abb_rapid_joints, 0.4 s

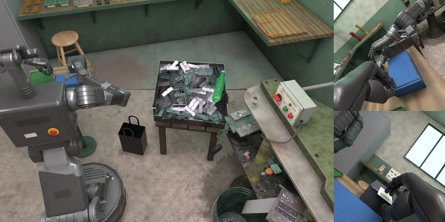R joints 42 30 -54 97 -18 -39 66, 627 -85 904, 68 17 -71, 69 17 70, 26, tips 15 26 124, 24 67 125, 7 68 126, -10 40 66, -21 39 60. L joints 75 33 -69 74 107 -63 -51, 558 84 925, 3 -17 -99, -16 97 -17, 0, tips 15 -39 125, 24 -50 125, 6 -51 125, -10 -40 67, -21 -39 59. Torso joints 280. Base. Camera -900 -457 2017, 66 -11 -74, -19 -98 -2
T_ROB_R: MoveAbsJ [42.0,29.7,-53.7,97.1,-17.8,-39.3,66.1], vmax, fine, tool0;
T_ROB_R: g_MoveTo 26.1;
T_ROB_R: Set_thumb [14.8,26.3,124.3];
T_ROB_R: Set_index [23.6,67.3,125.4];
T_ROB_R: Set_middle [6.6,67.6,125.5];
T_ROB_R: Set_ring [-9.8,40.2,66.0];
T_ROB_R: Set_little [-21.4,39.3,59.8];
T_ROB_L: MoveAbsJ [74.6,33.3,-68.9,74.2,106.5,-62.8,-50.7], vmax, fine, tool0;
T_ROB_L: g_MoveTo 0.0;
T_ROB_L: Set_thumb [15.3,-38.6,124.6];
T_ROB_L: Set_index [23.7,-50.3,125.4];
T_ROB_L: Set_middle [6.5,-50.5,124.9];
T_ROB_L: Set_ring [-9.8,-40.1,66.6];
T_ROB_L: Set_little [-20.9,-38.7,59.4];
Set_torso [279.7];
Set_base [0.0,0.0,0.0];

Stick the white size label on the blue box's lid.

T_ROB_R: MoveAbsJ [43.2,28.3,-53.7,94.2,-17.5,-38.1,65.9], vmax, fine, tool0;
T_ROB_R: Set_thumb [14.6,26.0,124.4];
T_ROB_R: Set_index [23.5,67.3,125.9];
T_ROB_R: Set_middle [6.6,67.8,125.6];
T_ROB_R: Set_ring [-9.8,40.2,66.1];
T_ROB_R: Set_little [-20.6,39.3,59.2];
T_ROB_L: MoveAbsJ [74.6,33.4,-68.9,74.3,106.5,-62.7,-50.6], vmax, fine, tool0;
T_ROB_L: g_MoveTo 0.5;
T_ROB_L: Set_thumb [16.2,-51.5,120.3];
T_ROB_L: Set_index [22.3,-44.6,123.5];
T_ROB_L: Set_middle [5.6,-44.9,122.6];
T_ROB_L: Set_ring [-9.8,-40.2,63.6];
T_ROB_L: Set_little [-20.9,-39.2,56.9];
Set_base [0.0,0.1,0.0];
